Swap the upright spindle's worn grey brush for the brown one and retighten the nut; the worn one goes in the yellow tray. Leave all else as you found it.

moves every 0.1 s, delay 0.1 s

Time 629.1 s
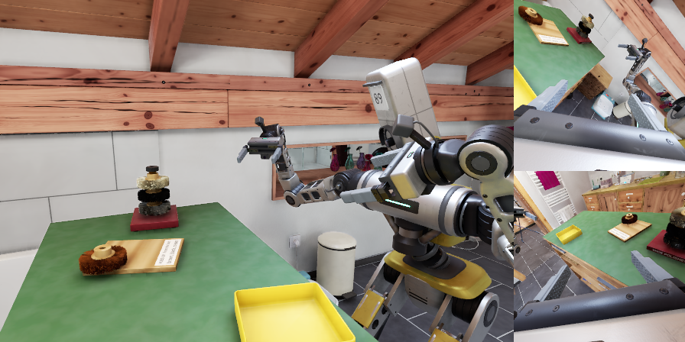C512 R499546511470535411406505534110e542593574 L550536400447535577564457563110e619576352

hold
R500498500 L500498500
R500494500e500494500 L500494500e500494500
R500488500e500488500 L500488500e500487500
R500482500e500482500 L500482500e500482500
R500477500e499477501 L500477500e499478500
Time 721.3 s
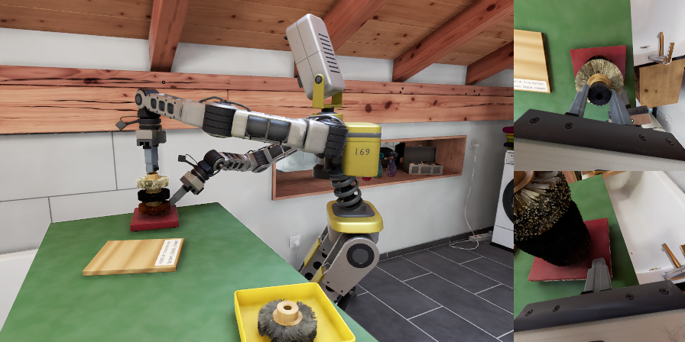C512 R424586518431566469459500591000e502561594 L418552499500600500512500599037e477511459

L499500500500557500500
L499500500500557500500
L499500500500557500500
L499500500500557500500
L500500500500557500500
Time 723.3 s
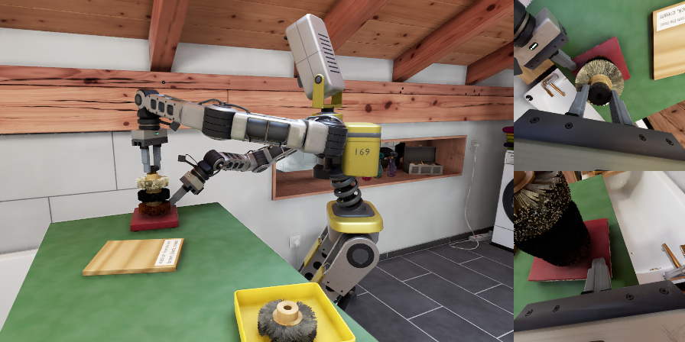C512 R424586518431566469459500591000e502561594 L418553499500600500461500408037e476512459

L500500500500488500500
L500500500500476500500
L499501500500461500500
L499501500500450500500
L499501500500445500500
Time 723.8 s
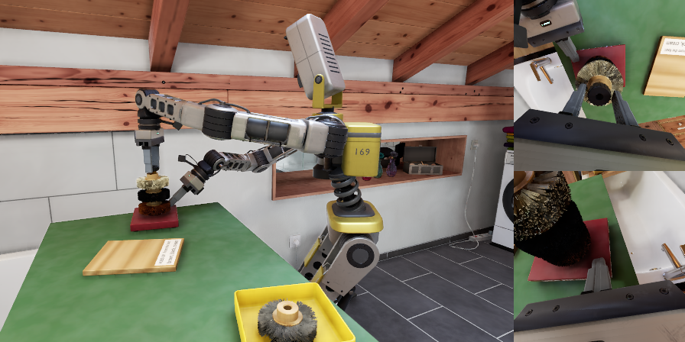C512 R424586518431566469459500591000e502561594 L418553499500600500503500400048e476512459

L499501500500443500500
L499501500500443500500
L500500500500443500500
L500500500500443500500
L499501500500444500500
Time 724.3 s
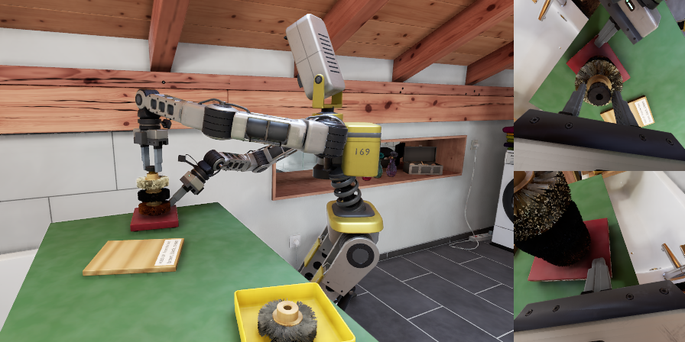C512 R424586518431566469459500591000e502561594 L418553499500600500588500452048e476512459

L499501500500444500500
L499501500500443500500
L500500500500443500500e501496499
L499500500500443500500
L499500500500443500500
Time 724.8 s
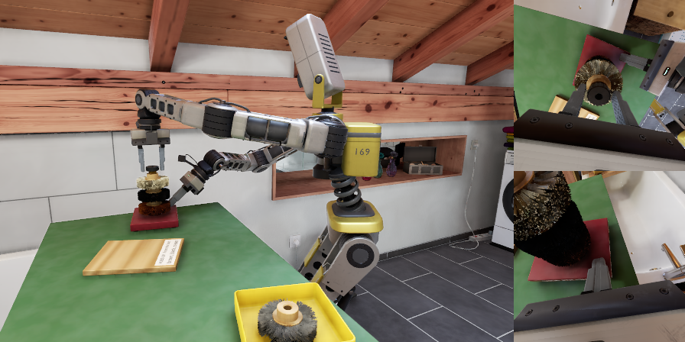C512 R424586518431566469459500591000e502561594 L418553499500600500586500551048e477511460

L499501500500443500500
L500501500500444500500
L500501500500444500500
L499500500500443500500
L499500500500443500500
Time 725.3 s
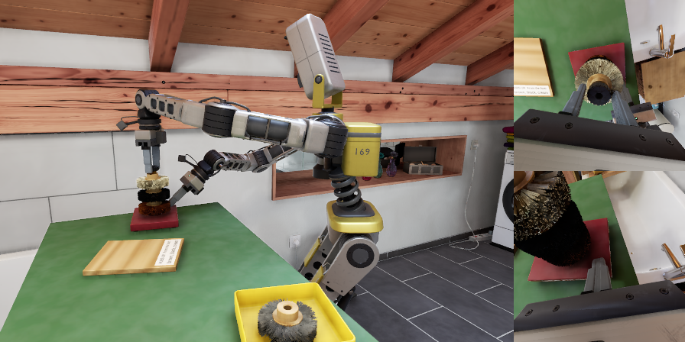C512 R424586518431566469459500591000e502561594 L418553499500600500489500599048e477511459

L499500500500443500500
L499501499500443500500
L499501499500443500500
L499501500500444500500
L499500500500444500500
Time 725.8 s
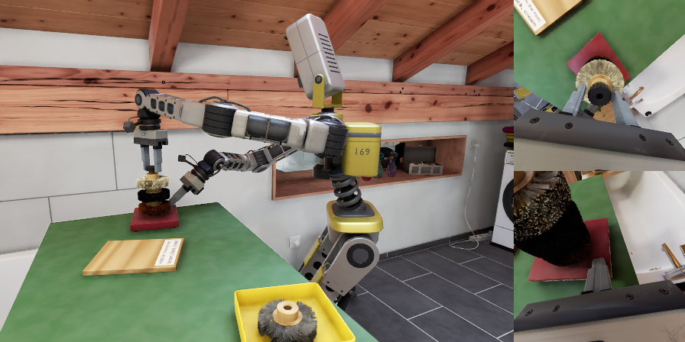C512 R424586518431566469459500591000e502561594 L418553499500600500409500542048e477510459

L500500500500443500500
L500501500500443500500
L499501500500445500500
L499501500500455499500
L500500500500469499494
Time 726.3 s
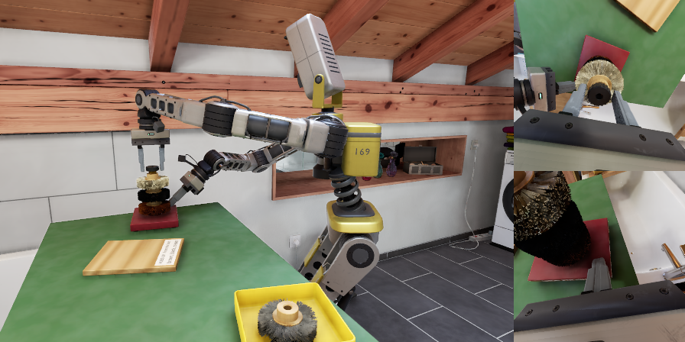C512 R424586518431566469459500591000e502561594 L418553499500600500414500448048e477510459

L500501500500494500500
L499501500500518500494
L499501500500538500500
L499501500500550500494
L500501500500556500500
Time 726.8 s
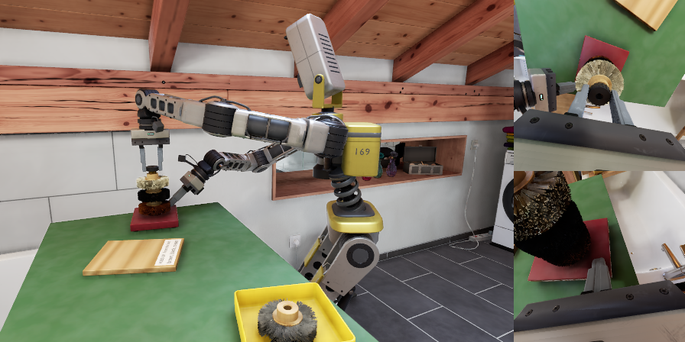C512 R424586518431566469459500591000e502561594 L418553499500600500404500473037e477510459

L500501500500557500494
L500501501500557500500
L500501501500557500500
L500501500500557500500
L500501500500557500500
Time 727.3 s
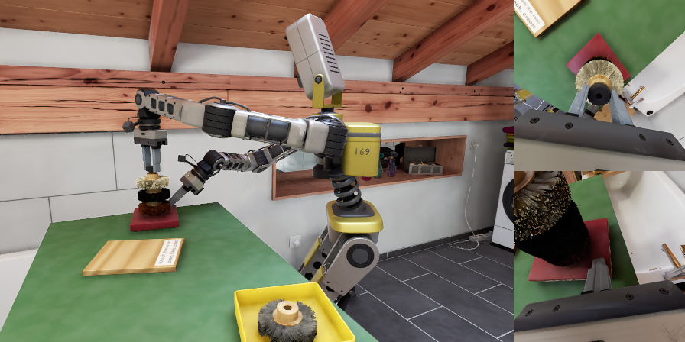C512 R424586518431566469459500591000e502561594 L418553499500600500435500576037e477511459

L500501500500557500500
L500501500500557500500
L500501500500557500500
L500501500500557500500
L500501500500556500500
